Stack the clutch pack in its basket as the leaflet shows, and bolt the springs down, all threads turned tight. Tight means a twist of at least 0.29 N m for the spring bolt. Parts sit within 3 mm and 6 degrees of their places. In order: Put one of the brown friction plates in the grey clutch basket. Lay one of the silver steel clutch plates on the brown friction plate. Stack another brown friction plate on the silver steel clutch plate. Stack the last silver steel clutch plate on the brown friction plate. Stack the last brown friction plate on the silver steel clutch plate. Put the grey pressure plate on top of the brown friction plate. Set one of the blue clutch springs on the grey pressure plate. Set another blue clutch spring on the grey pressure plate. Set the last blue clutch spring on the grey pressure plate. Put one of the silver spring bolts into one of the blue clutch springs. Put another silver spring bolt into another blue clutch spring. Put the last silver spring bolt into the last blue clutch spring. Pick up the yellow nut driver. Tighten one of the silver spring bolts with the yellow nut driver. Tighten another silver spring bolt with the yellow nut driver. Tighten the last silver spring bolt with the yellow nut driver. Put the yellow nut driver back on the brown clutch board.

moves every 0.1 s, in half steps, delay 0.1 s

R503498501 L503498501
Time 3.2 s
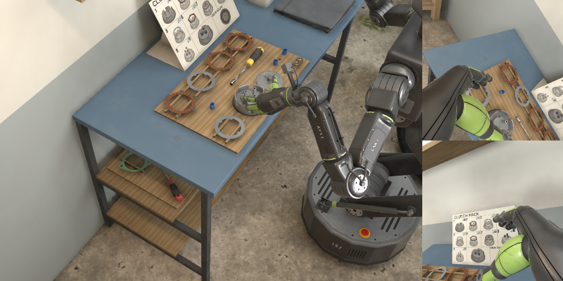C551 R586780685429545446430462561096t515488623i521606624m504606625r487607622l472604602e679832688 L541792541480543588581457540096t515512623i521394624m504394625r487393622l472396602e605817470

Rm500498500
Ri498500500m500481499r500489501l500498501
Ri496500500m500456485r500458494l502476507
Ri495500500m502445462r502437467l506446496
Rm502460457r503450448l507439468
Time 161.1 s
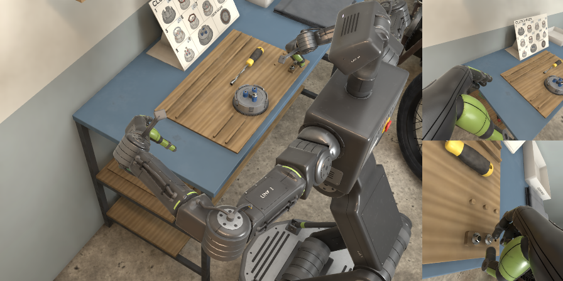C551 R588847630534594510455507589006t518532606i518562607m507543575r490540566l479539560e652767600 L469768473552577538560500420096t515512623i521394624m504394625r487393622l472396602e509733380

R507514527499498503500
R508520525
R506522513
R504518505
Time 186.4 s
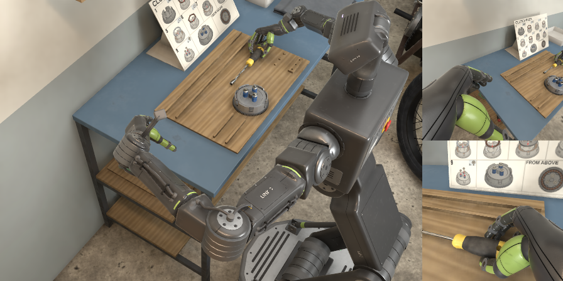C551 R549851648463575445417500555030t515520625i524564626m506567625r490540566l479539559e615788600 L469768473552577538560500420096t515512623i521394624m504394625r487393622l472396602e509733379

R503498497t501512498i499497499m500495499r500500497l500500497
Rt501510498r500500497
Ri499494498m500495498r500500497l501500497
Ri499493498r500500497
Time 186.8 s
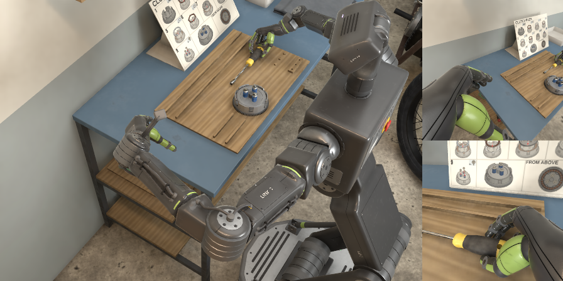C551 R549851648463575445417500555028t515523624i524565626m506566625r490540563l479539556e616788600 L469768473552577538560500420096t515512623i521394624m504394625r487393622l472396602e509733379

Rr500500497l501501498
Ri500495499m500496499r500500497l500500498 Lm500501500
Li498500500m500515500r500508501l500501501
Rr500501497l500500498 Li496500500m500547485r500538496l502520507
Li495500500m501555465r502563471l505552498
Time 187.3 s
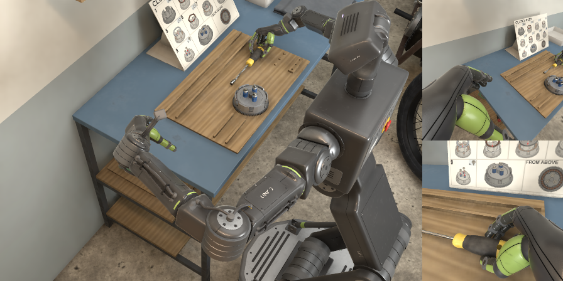C551 R549851648463575445417500555028t515522624i524565626m507565625r490540559l479540553e616788600 L469768473552577538560500420096t515512623i520394624m504404625r487399622l472397603e509733379

Lm502541453r502553450l507562471
Rt500509499r499501499l500501499 Li498500500m502517465r502525452l505540452
Lr501504474l502513464
Ll500500483
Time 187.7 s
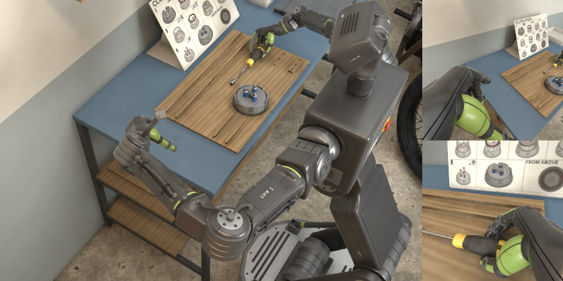C551 R549851648463575445417500555028t515522624i524564626m507565625r490541557l479541552e616788600 L469768473552577538560500420071t515512623i516395624m506456577r490460571l479462569e509733379

Rr500502499l500501499 Lr500500498
Lr500500498l500499497
hold
R499488496
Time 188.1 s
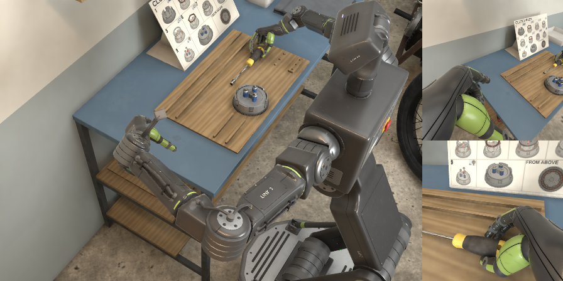C551 R549851648463575445417500555028t515522625i524564626m507565625r490543556l478542551e616788600 L469768473552577538560500420072t515512623i515394624m506457575r490460566l478461560e509733379

R498472494
R499448492
R497422484
R492406475t501507499i499496499m499497499l500500501
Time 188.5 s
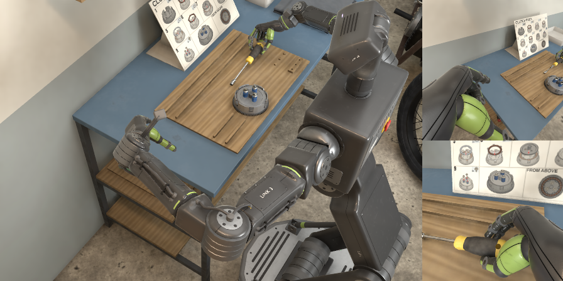C551 R548843647463575445417500555028t514522625i524565626m507565625r490543556l478542551e623786601 L469768473552577538560500420072t515512623i515394624m506457575r490460566l478461560e509733379

R484402465t502508498r500500501
R477408457504498499500t502509498i499495498m500496499e544448512
R470414449507498496500i499494498
R465420442512500492500r500500499
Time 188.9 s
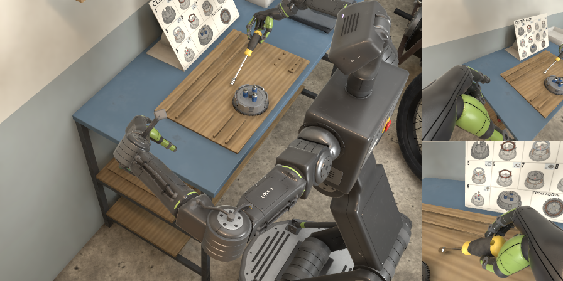C551 R543821638465577447416500555027t515523624i524565625m506564625r490543557l478542552e638773604 L469768473552577538560500420072t515512623i515394624m506457575r490460566l478461560e509733380

R461428435520500489500l501500499
R465428442525500485500
R477420457528500482500
R488412479530500481500
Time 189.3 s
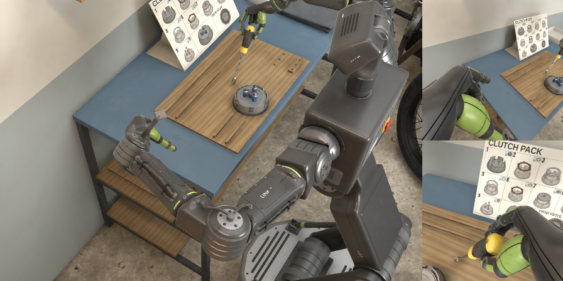C551 R536806627475589461416500554026t515523624i524565625m507564625r490543556l478542551e640765606 L469768473552577538560500420072t515512623i515394624m506457575r490460566l478461560e509733380

R497406492531500481500
R504410492530500481500
R506420481526498483500
R509438465523496486500
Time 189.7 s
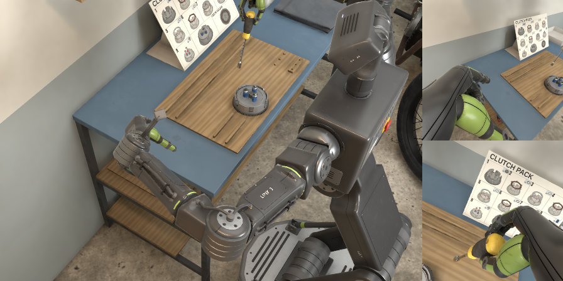C551 R537788625488598482416500554027t515523624i524565625m507564625r490543556l478542551e636760607 L469768473552577538560500420072t515512623i515394624m506457575r490460566l478461560e509733379

R510456450518496490500
R511474435514494491500
R513488420511492494500
R514496413509490495500
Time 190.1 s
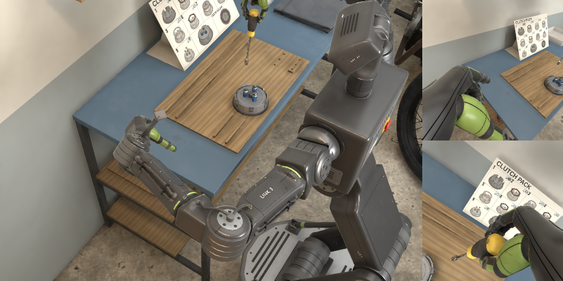C551 R538782615495600493414499551027t515523624i524565625m507564625r490543556l478542551e635758607 L469768473552577538560500420072t515512623i515394624m506457575r490460566l478461560e509733379

R516498412507490496500
R514498413507492496500e488492502
R514500417507492496500
R510500431505494496500
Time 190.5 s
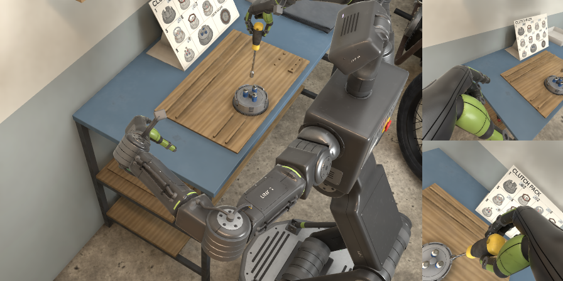C551 R542783594499600499411499545027t515523624i524565625m507564625r490543556l478542551e634757608 L469768473552577538560500420072t515512623i515394624m506457575r490460566l478461560e509733379

R507500453501496497500
R506498475501496497500
R505500490
R503500497
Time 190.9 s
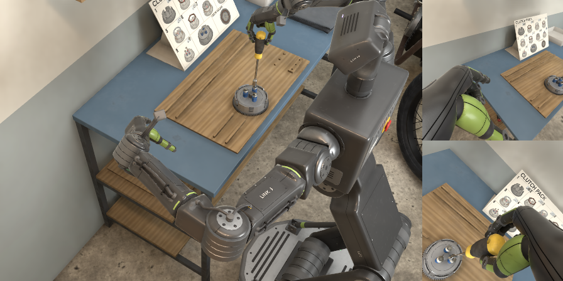C551 R542783587500600501410500543027t515523624i524565625m507564625r490543556l478542551e631757608 L469768473552577539560500420072t515512623i515394624m506457575r490460566l478461560e509733379

hold
hold
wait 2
L501500497499500503500
L499504496498502507500
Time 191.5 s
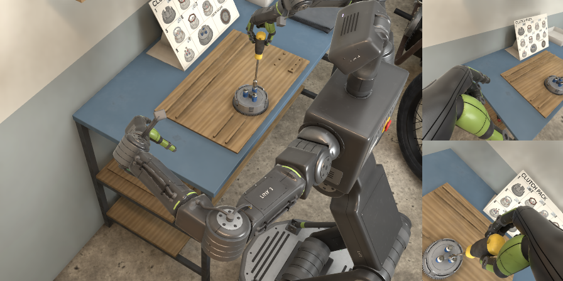C551 R542783587500600501409500543027t515523624i524565625m507564625r490543556l478542551e631757608 L469768473551577538560500420072t515512623i515394624m506457575r490460566l478461560e509733379

L496508495498502511500
L494512494497502516500
L493516492496504520500
L488520489494506525500
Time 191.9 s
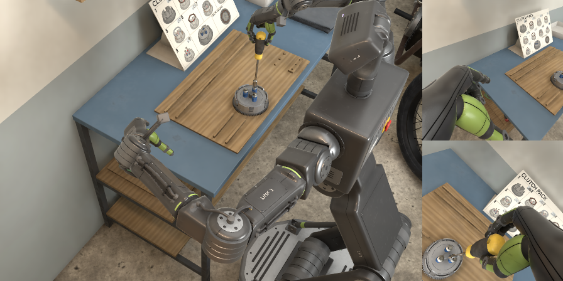C551 R542783587500600501409500543027t515523624i524565625m507564625r490543556l478542551e631757608 L466772471543583535558505418072t515512623i515394624m506457575r490460566l478461560e510735379

L485522488493508530500
L483522487491508535500e506506494
L480524486490510539500e508504493
L476522487490512544500
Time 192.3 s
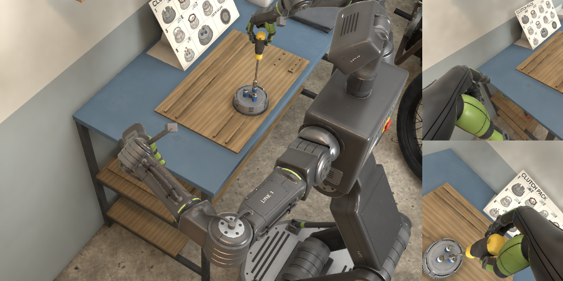C551 R542783587501600501410500543027t515523624i524565625m507564625r490543556l478542551e631757608 L462777469526592529551513415072t515512623i515394624m506457575r490460566l478461560e510736378

L475522488489514548500
R502498499 L473520488487516553500
L471518489485520556500e504516494
L468512492485522560500e504516494
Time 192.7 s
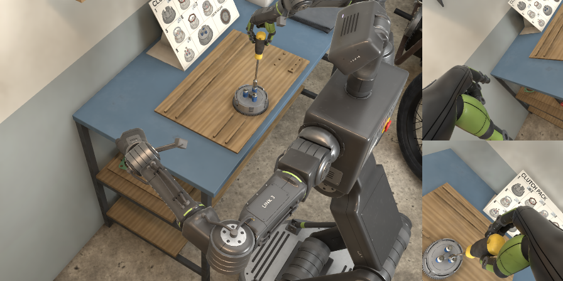C551 R542783587500600501409500543027t515523624i524565625m507564625r490543556l478542551e631757608 L453783466488597519531522407072t515512623i515394624m506457575r490460566l478461560e512741375

L468506498483522563500e502520495
L467498503482524565500e502522495
L468492507481526568500e499526498
L470484510482526570500e501528496
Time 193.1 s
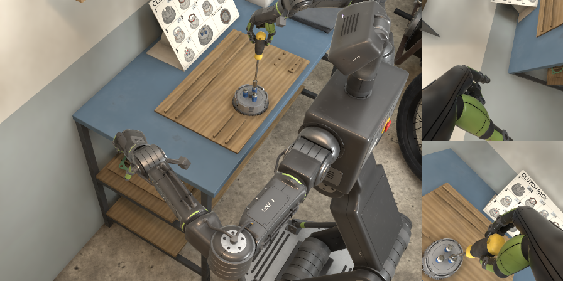C551 R542783587501600501410500543027t515523624i524565625m507564625r490543556l478542551e631757608 L445783466451586514506520402072t515512623i515394624m506457575r490460566l478461560e512745375

Re499498498 L474478515482526572500e499528498
L476472521481526574500e497534499
L481466524481526574500e496534501
L484462529481524574500e494530502
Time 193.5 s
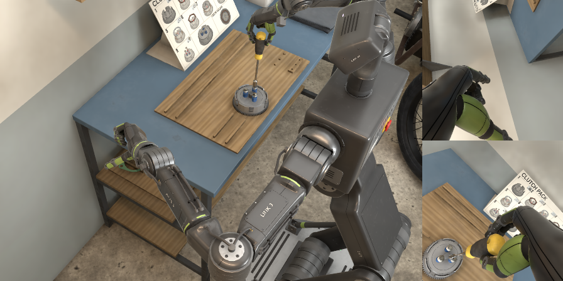C551 R542783587500600501410500543027t515523624i524565625m507564625r490543556l478542551e631756608 L437775471413545520478499403072t515512623i515394624m506457575r490460566l478461560e512752375

L492462532481522574500e492532507
L500454538482524576500e491528510
L508458542479524575500e487528513
L516458545481524574500e487528513
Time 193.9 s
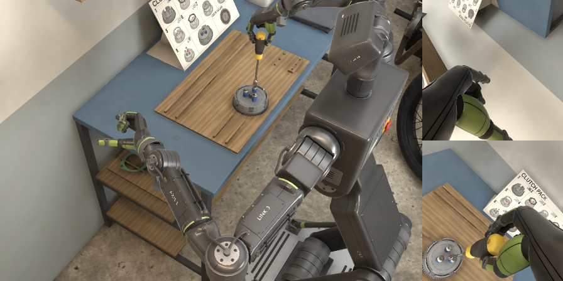C551 R542783587500600501410500543027t515523624i524565625m507564625r490543556l478542551e631757608 L436765480406496533469470410072t515512623i515394624m506457575r490460566l478461560e510759377

L528462550481524574500e488532515
L539464552481524574500e487528517
L549468557480526577500e484526520
L559474560480526577500e482522521
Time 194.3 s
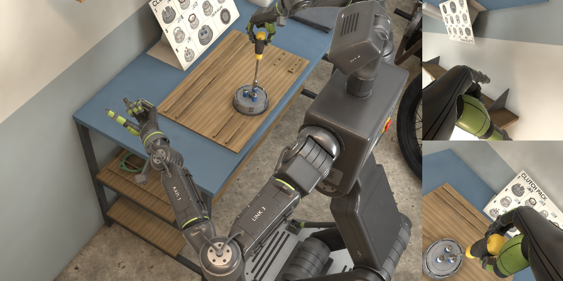C551 R542783587500600501410500543027t515523624i524565625m507564625r490543556l478542551e631757608 L444756492429454553478443421072t515512623i515394624m506457575r490460566l478461560e507765380

L570480563480526577500
L579488564480528577500
L582498561480530577500
L587506557480530577500
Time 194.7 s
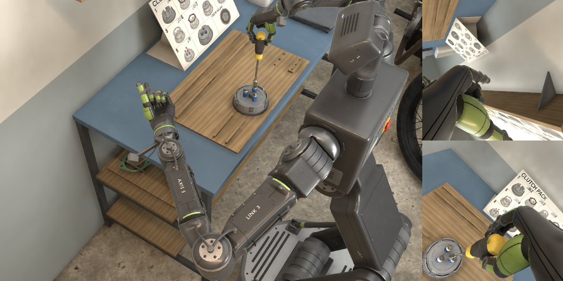C551 R542783587500600501410500543027t515523624i524565625m507564625r490543556l478542551e631757608 L462752507476434571502426432072t515512623i515394624m506457575r490460566l478461560e503769386

L588514554479528575500e480514528
L589522550481528574500e480512528
L587532544481528574500e480506528
L583538539481530574500
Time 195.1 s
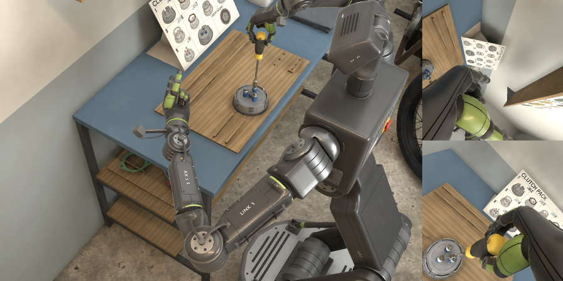C551 R542783587500600501409500543027t515523624i524565625m507564625r490543556l478542551e631757608 L483758518527445579531427439072t515512623i515394624m506457575r490460566l478461560e499771392

L577546535480528572500
L569550527482526572500
L562552521484526569500
L555556517485526567500
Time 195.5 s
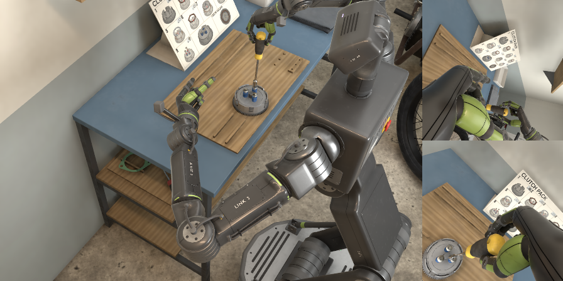C551 R543783588500600501410500543027t515523624i524565625m507564625r490543556l478542551e631757608 L499770524564480574554443439072t515512623i515394624m506457575r490460566l478461560e494771397

L545556514485524562500
L534554512485522560500
L526550508486522558500
L519548506487520555500
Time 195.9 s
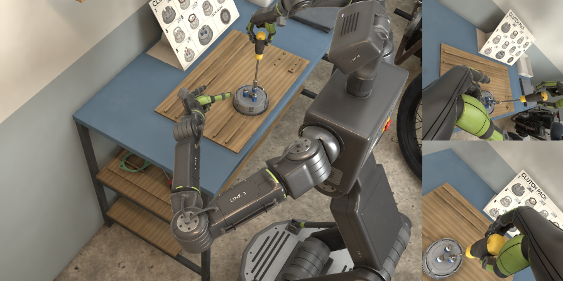C551 R543783588500600501410500543027t515523624i524565625m507564625r490543556l478542551e631757608 L507782526576516564564461433072t515512623i515394624m506457575r490460566l478461560e492771402

L514546504488518553500
L509540501489516548500
L503534501490514544500
L498530501490512539500e489490518
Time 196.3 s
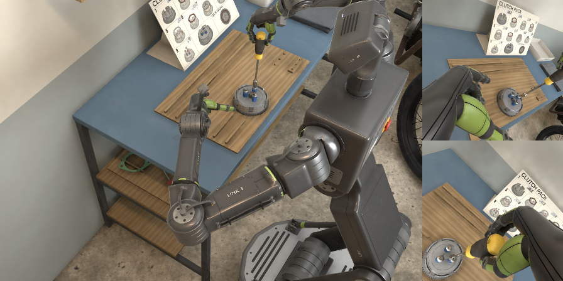C551 R543783588500600501410500543027t515523624i524565625m507564625r490543556l478542551e631757608 L509795527570552550565483426072t515512623i515394624m506457575r490460566l478461560e489770408

L496526501493512536500e489488518
L496522499494510532500e492492513
L495518498495508527500e494494515
L496512499495508523500
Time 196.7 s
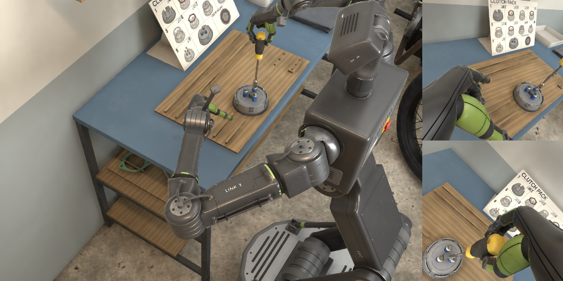C551 R543783588500600501410500543027t515523624i524565625m507564625r490543556l478542551e631757608 L507801527558569542562495422072t515512623i515394624m506457575r490460566l478461560e487768411

Rt500509499i499495499m499496498 L496508499496506518500
L496506499496504514500
L497504499499502509500
hold
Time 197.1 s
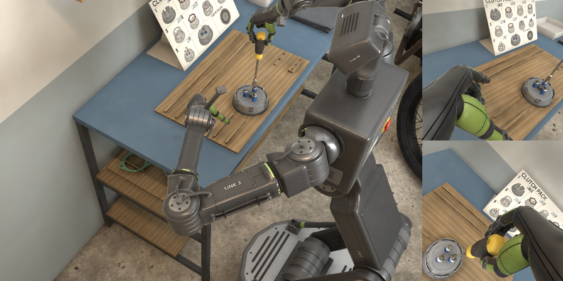C551 R543783588500600501409500543026t515523625i524565626m506564624r490543556l478542551e631757608 L506803527552576538560500420072t515512623i515394624m506457575r490460566l478461560e486768412

hold
hold
hold
hold
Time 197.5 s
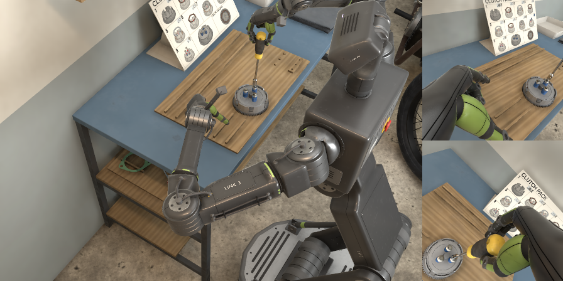C551 R543783588500600501409500543026t514523625i524565626m506564624r490543556l478542551e631757608 L506803527552576538560500420072t515512623i515394624m506457575r490460566l478461560e486768412

L499498496
hold
hold
hold
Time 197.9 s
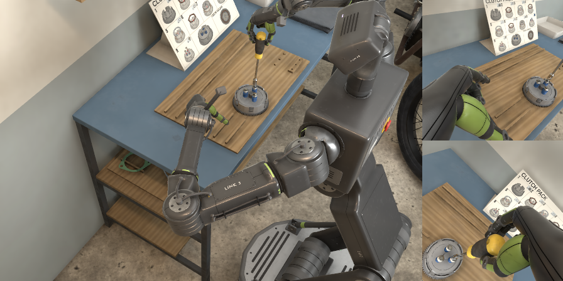C551 R543783588500600501410500543026t514523625i524565626m506564624r490543556l478542551e631757608 L506803527552576538560500420072t515512623i515394624m506457575r490460566l478461560e487768412

L504502505t500490502i500510502
L509508514t500488501i500511501
L515518525t500487501i500514501
L517524532t500489500i500511500
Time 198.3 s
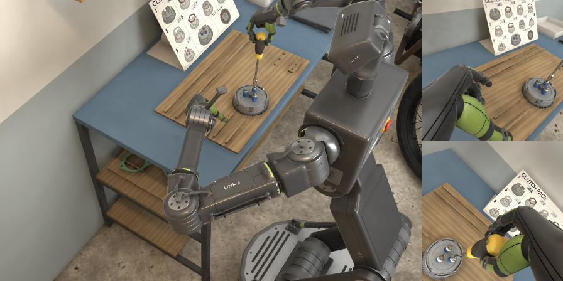C551 R543783588500600501410500543026t514523625i524565626m506564624r490543556l478542551e631757608 L507805530552576538560500420053t515500625i515407625m506457575r490460566l478461560e486770415

L517526538t500489500i500513500
L517526538t500489500i500512500
L519526538t500490500i500512500
L519528538t500490500i500505500
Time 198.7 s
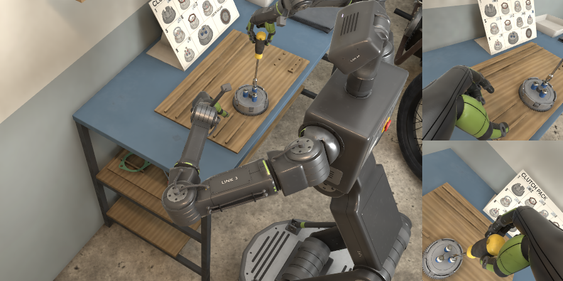C551 R543783588500600501410500543026t514523625i524565626m506564624r490543556l478542551e631757608 L510811537552576538560500420035t515489625i515421626m506457575r490460566l478461560e485774422

L519526538t500497500
L519526536t500498499i500506499m500500499l501500499
L517526537t500498500i500502500l501500500
L517528537501500502500t500495499i500504499
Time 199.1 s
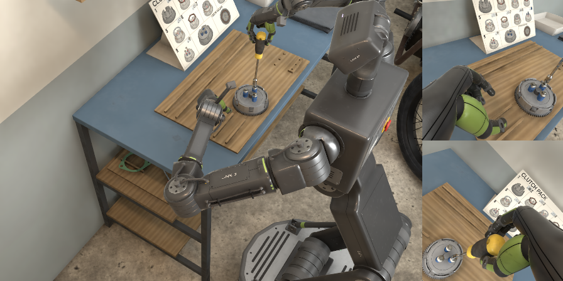C551 R543783588500600501409500543026t514523625i524565626m506564624r490543556l478542551e631757608 L514818547552576538560500420025t515482624i515428625m506457574r490460566l479461559e486781434

L517526537t501488498i501509498m500500497r500499498l500500498
L519526538t500498500i500502500m500499500r500499500l501500500
L519526538500498500500t499502501i499496501m500500501r500500501l500500501
L517526537t499505501l500500501
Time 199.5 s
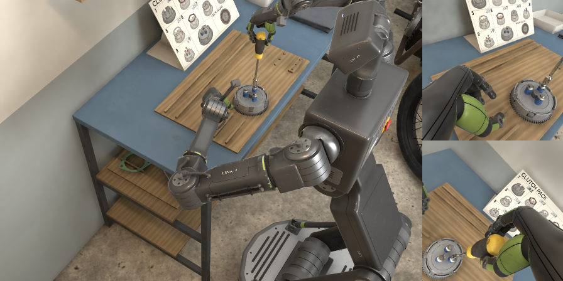C551 R543783588500600501410500543026t514523625i524565626m506564624r490543556l478542551e631757608 L518824556552577538560500420019t515477624i516430625m506456573r490459566l479461559e489787443

Rt501509498m500497499 L517528537
L517526537
L517526537
L517526537
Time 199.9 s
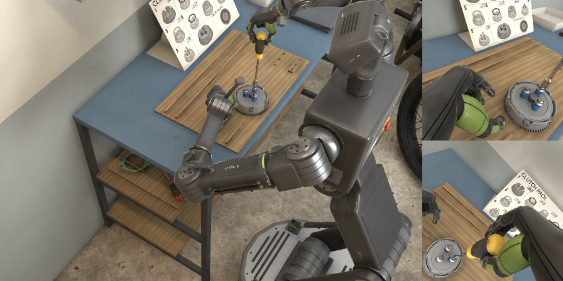C551 R543783588500600501410500543026t515523625i524565626m506564625r490543556l478542551e631757608 L521829564551577538560500420023t515479624i515427625m506457574r490460566l479461560e491790449

L518526534
L517522532
L512516523
L506510513
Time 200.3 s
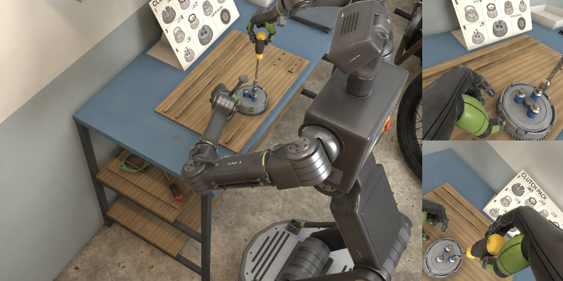C551 R543783588500600501410500543026t515523624i524565626m506564625r490543556l478542551e631757608 L525835572551577538560500420023t515479624i515427625m506457574r490460566l479461560e496794459

L503502503
L502498499
hold
hold
R501498497500464500500
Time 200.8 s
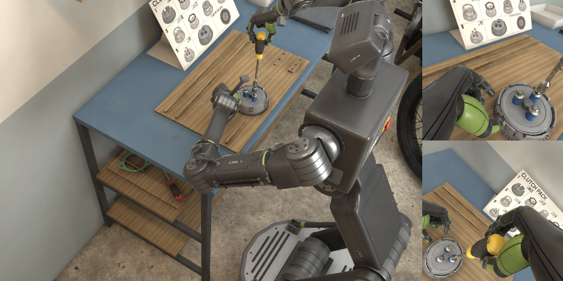C551 R543783588500600501409500543026t515523624i524565626m506564625r490543556l478542551e631757608 L525836573551577539560500420023t515479624i515427625m506457574r490460566l479461560e497795460

R501498497499428498500
R502496499500414500500
R501496497500412500500
R501498497500412500500
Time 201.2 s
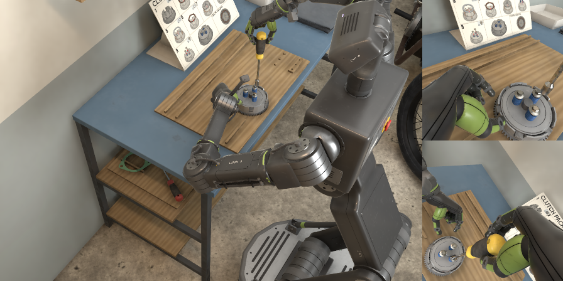C551 R543783588501600501400501502026t515523624i524565626m506564625r490543556l478542551e636757607 L525836573551577539560500420023t515479624i515427625m506457574r490460566l479461560e497795460

R499496496500412500500
R499496496500414500500
R499498498500418500500e447508506
R501498497500448500500
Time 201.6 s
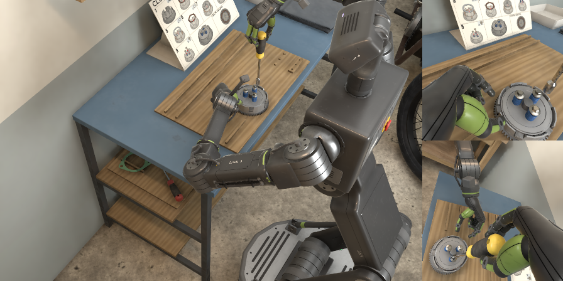C551 R543783588501600500419501441026t515523624i524565626m506564625r490543556l478542551e630760608 L525836573551577539560500420023t515479624i515427625m506457574r490460566l479461560e497795460

R501498497502482499500
hold
hold
hold
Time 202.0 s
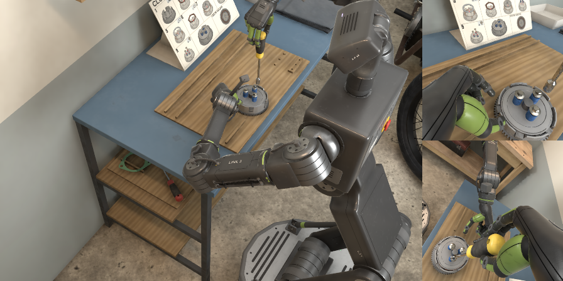C551 R543783588501600501435501424026t515523624i524565626m506564625r490543556l478542551e625760609 L525836573551577539560500420023t515479624i515427625m506457574r490460566l479461560e497795460

hold
hold
hold
R500496494
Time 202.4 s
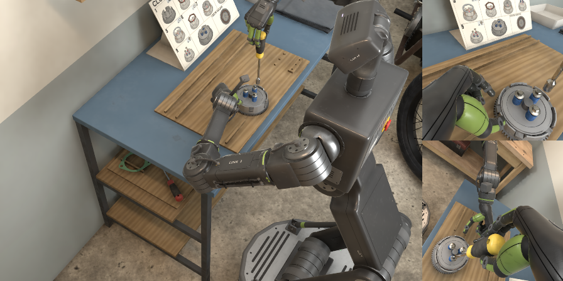C551 R543784588501600501435501424026t515523624i524565626m506564625r490543556l478542551e625760609 L525836573551577539560500420023t515479624i515427625m506457574r490460566l479461560e497795460

hold
hold
hold
R501498496501500502500t500513497i499492497m500495498 L506502500
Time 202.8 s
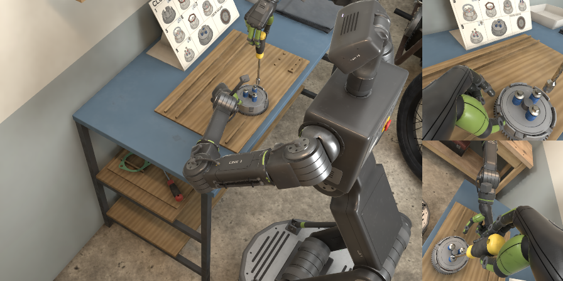C551 R542783588501600501435501424026t515523624i524565626m506564625r490543556l478542551e625760609 L525836573551577539560500420023t515479624i515427625m506457574r490460566l479461560e497795460

R501500496t501517496i499490497m500494498 L514508504
R501504496501500504500m500493498 L523516511
R501506496502500506500t502518495i498489497 L529520516
R501504496502500506500m500492497 L527520512
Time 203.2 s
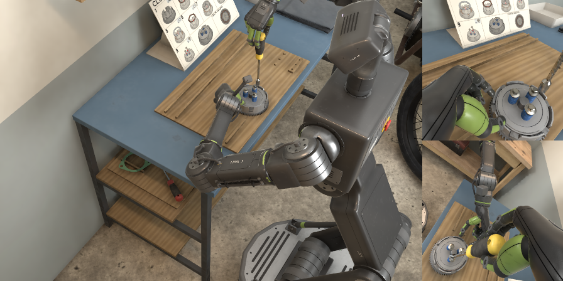C551 R542785587498600502435500424025t514523624i524564625m506564625r490543556l478542551e627760608 L530839576551577539560500420023t515479624i515427625m506457574r490460566l479461560e500797463

R501502496501500504500 L517518507500500500500
L506516500
L503514497
L501516496
